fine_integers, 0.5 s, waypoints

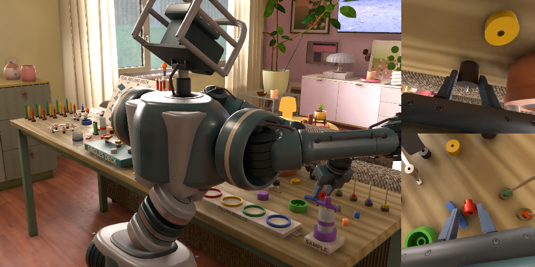R 504 -135 28, 23 44 -87, 89 -46 0, 35. L 655 -13 37, 61 -5 -79, 9 100 0, 43. Base. Camera -627 -759 562, 66 70 -26, 73 -69 0
50412,-13488,2836,-23907,-14611,-6337,3529,65531,-1312,3658,1157,24827,-346,4251,0,0,0

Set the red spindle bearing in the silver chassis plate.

50603,-13583,2743,-23947,-14606,-6371,2125,65536,-1318,3661,1157,24842,-349,2891,15,-17,0
